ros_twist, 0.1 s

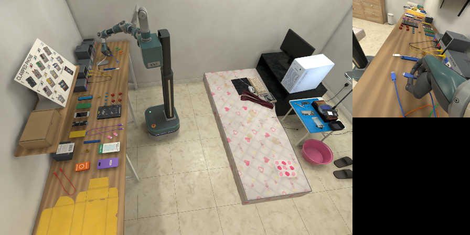R 412 -476 70, -35 22 -91, 38 92 8, 2, tips 18 34 106, 18 57 109, 6 45 63, -10 43 56, -22 42 51. Base. Camera 194 1417 1305, -15 -58 -80, -96 27 -1

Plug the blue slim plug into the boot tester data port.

twist: {linear: {x: -0.007, y: -0.001, z: 0.074}, angular: {x: 0.03, y: 0.06, z: 1.31}}
gripper: {position: 0.000}
thumb: {thumb_x: 0.001, thumb_y: 0.020, thumb_z: -0.015}
index: {index_x: 0.000, index_y: -0.015, index_z: -0.015}
middle: {middle_x: 0.000, middle_y: 0.000, middle_z: 0.000}
ring: {ring_x: 0.000, ring_y: 0.000, ring_z: 0.000}
little: {little_x: 0.000, little_y: 0.000, little_z: 0.000}
cmd_vel: {linear: {x: 0.000, y: 0.000}, angular: {z: 0.00}}
